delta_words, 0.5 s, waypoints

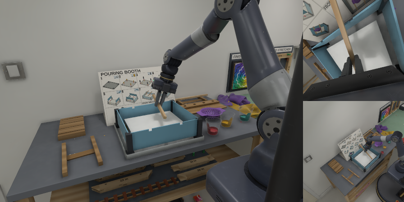R 22 310 817, -31 95 -4, 94 31 15, 11. Base. Camera 443, -1 34 94, 100 4 0

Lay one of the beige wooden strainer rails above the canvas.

R left 80 down 10 near 62 ccw 11 close 11 B500500500
